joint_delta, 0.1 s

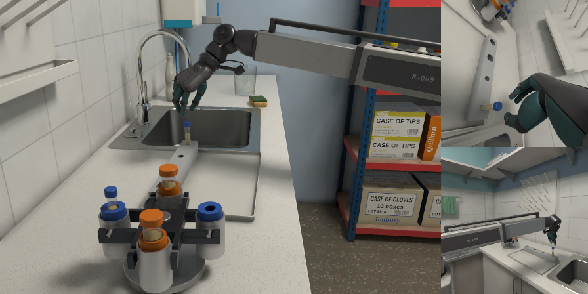R joints 25 97 239 33 -70 -86, 812 -258 162, 28 -23 -93, 65 76 0, 29, tips 15 26 122, 24 70 123, 7 69 123, -8 31 78, -18 32 70. Torso joints 680. Base. Camera 691 819 465, 2 -93 -37, -100 -2 0

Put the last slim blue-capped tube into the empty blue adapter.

R500494499499505496501t500500500i500499500m500500500r500500499l500500500 B500500500
